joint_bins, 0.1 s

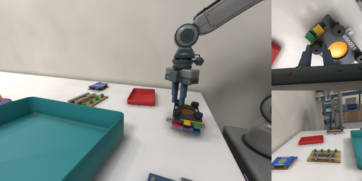R joints 29 -2 34 126 1 56 135, 394 34 63, -1 0 -100, -76 64 0, 23. Torso joints 374. Base. Camera 416 521 231, 28 -92 -28, -96 -29 2

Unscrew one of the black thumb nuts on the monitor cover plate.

126 128 127 127 126 129 89 25 128 128 128 128
